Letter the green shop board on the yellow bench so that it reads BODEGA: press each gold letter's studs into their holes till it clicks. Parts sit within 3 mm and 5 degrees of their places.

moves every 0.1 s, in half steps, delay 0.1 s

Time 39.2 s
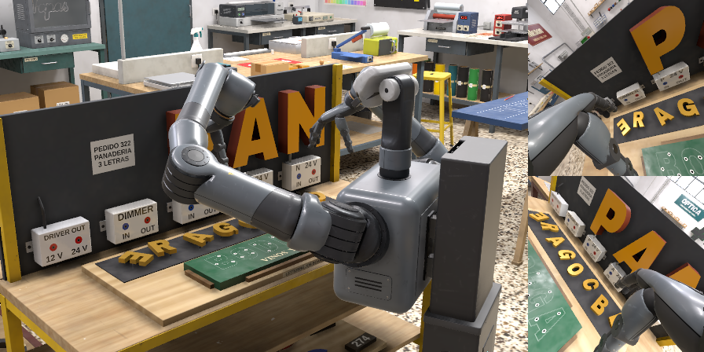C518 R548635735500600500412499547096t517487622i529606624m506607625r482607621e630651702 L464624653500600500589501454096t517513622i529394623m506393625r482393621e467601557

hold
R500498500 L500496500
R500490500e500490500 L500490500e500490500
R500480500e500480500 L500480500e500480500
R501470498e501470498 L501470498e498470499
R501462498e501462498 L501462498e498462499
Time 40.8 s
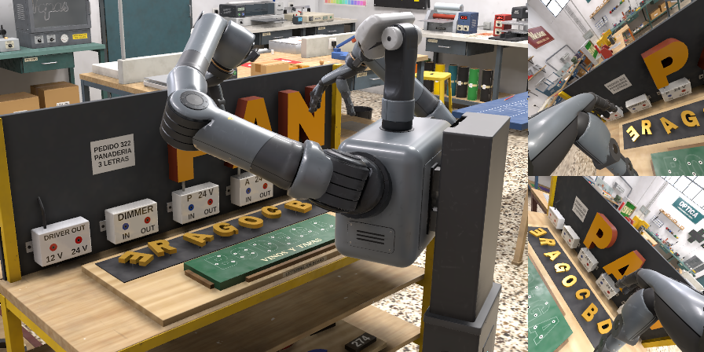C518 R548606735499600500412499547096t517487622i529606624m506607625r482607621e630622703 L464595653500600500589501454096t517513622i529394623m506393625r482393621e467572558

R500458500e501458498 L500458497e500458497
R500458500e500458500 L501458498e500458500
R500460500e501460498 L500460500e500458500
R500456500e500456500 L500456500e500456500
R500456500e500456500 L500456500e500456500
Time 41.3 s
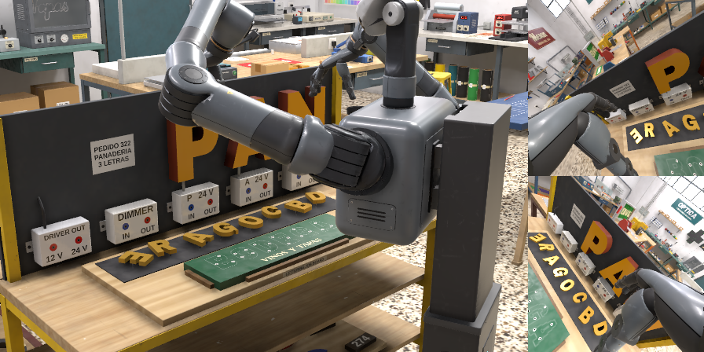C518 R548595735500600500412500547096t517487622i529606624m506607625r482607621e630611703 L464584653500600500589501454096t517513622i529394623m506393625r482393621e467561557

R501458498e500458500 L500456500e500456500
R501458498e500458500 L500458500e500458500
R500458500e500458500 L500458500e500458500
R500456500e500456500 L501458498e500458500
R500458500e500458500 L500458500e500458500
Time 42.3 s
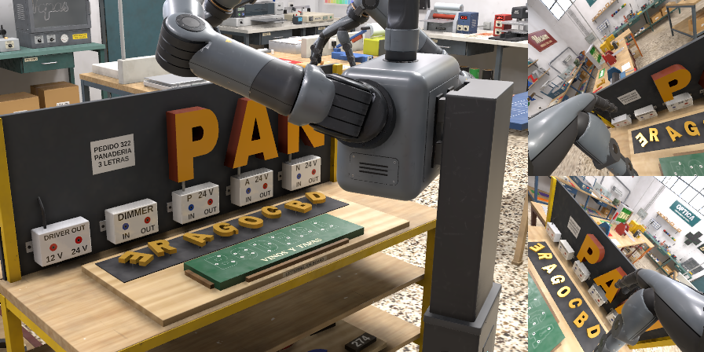C518 R548575735500600500412499547096t517487622i529606623m506607625r482607621e630590702 L464564653500600500589501454096t517513622i529394623m506393625r482393621e467540557

R500498500
L500498500
hold
hold
hold
hold
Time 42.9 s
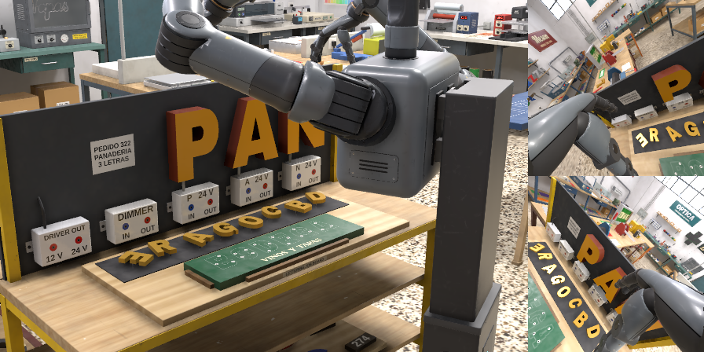C518 R548575735500600500412500547096t517487622i529606623m506607625r482607621e630590702 L464563653500600500589501454096t517513622i529394623m506393625r482393621e467540557

Rr501485501
Rr504457493
Rr505438466
Rr503451449
Rr501477457
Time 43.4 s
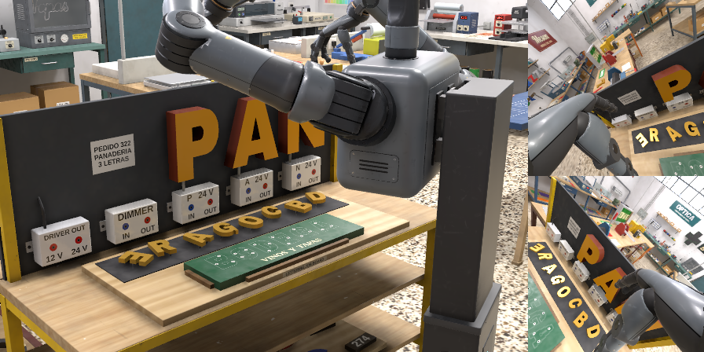C518 R548575735500600500412499547096t517487622i529606623m506607625r487551602e630590702 L464563653500600500589501454096t517513622i529394623m506393625r482393621e467540557

hold
Rr500499493
R500500500t500501501i500499501m500498500r500500496
R499510504500502500500t500505501i500496501m500495500 L493500487
R497526510500506500500 L485498471
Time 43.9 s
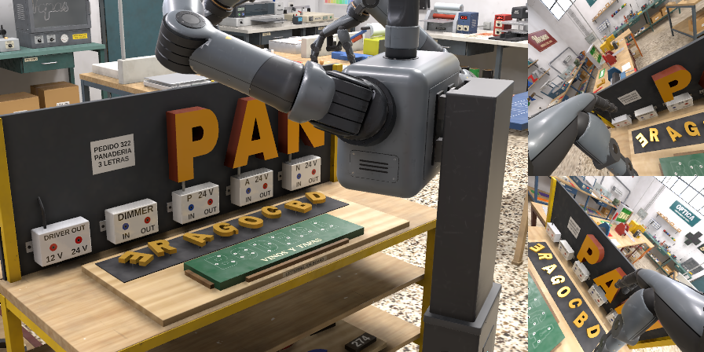C518 R548575735499600500412499547096t517488622i529605624m506606625r487540568e630590702 L464563653500600500589501454096t517513622i529394623m506393625r482393621e467540556

R495554519500512500500t500503501i500497501m500496500 L468498440
R494580528500518500500t500501501 L452500411
R490600536500522500500 L441500389
R490612540500526500500 L438498380
R490618543502528501500 L437498379
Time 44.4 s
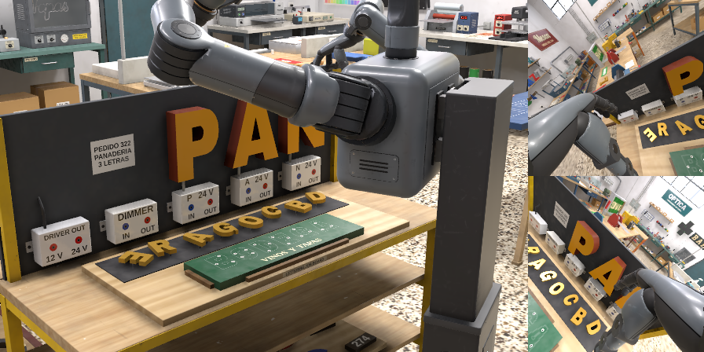C518 R546594743500600499420500559093t517492623i529601625m506601625r487540567e634598696 L453563632499600501589501454096t517513622i529394623m506393625r482393621e468543532

R490620546503526500500 L437500381
R490620546501526498500e507516485 L436500383
R490620546500528500500e499518489 L438500384
R489620544502528501500e490526493 L445498395
R488620546502526501500 L452500411
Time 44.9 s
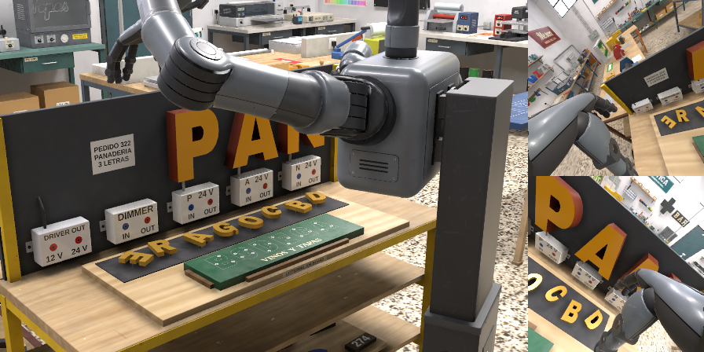C518 R544626755500600499437501578092t517492623i529601625m506601625r487540567e634604693 L436563600499600500589501454096t517513622i529394623m506393625r482393621e480546506

R488620546502526501500 L465500438
R489622547502526501500 L478500463
R489620547502526501500 L489500484
R488614546502526501500
R488600539501524498500
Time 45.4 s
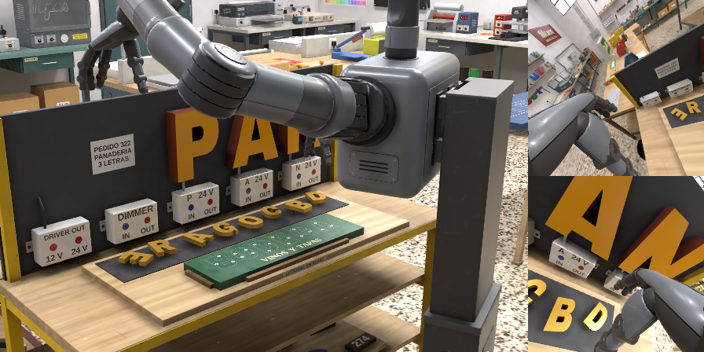C518 R541658767499600499457500590092t517492623i529601625m506601625r487540567e624615692 L430563588500600500589500454096t517513622i529394623m506393625r482393621e485546500

R491582531501518498500
R493556522502512501500
R497534513502508501500
R500514507
R500504503
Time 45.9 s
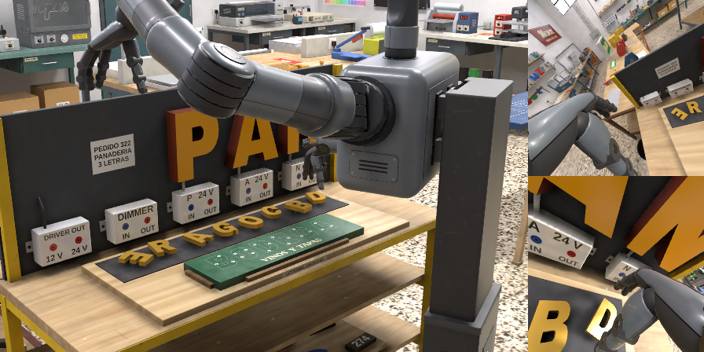C518 R539675774500600499469500595092t517492623i529601625m506601625r487540567e616621692 L430563588499600500589500454096t517513622i529394623m506393625r482393621e485546500

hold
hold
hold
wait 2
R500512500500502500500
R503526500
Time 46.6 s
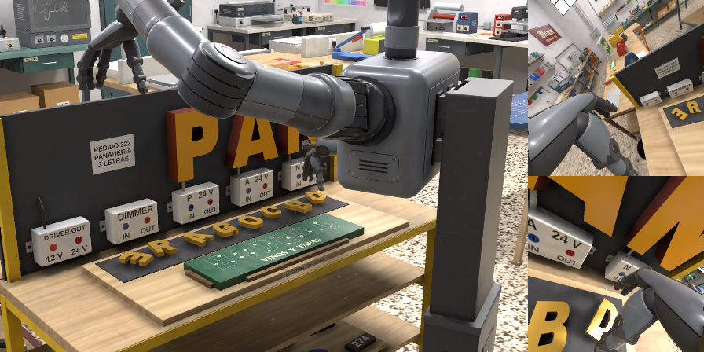C518 R539676774499600500470500595092t517492623i529601625m506601625r487540567e616621691 L430563588499600500589500454096t517513622i529394623m506393625r482393621e485546500

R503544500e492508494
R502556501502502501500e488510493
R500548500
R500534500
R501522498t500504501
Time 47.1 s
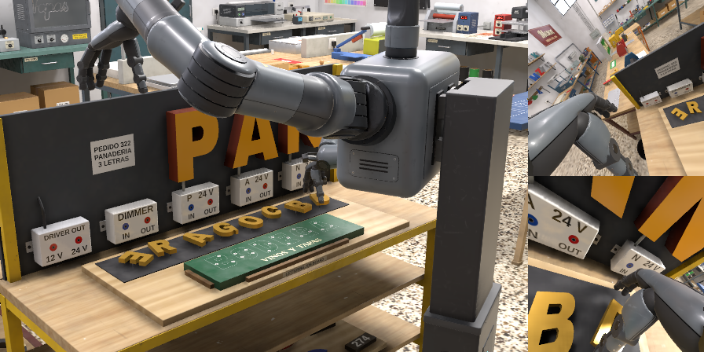C518 R539687774499600500471500596096t517489622i529601625m506601625r487540567e613623690 L430563588499600500589500454096t517513622i529394623m506393625r482393621e485546500

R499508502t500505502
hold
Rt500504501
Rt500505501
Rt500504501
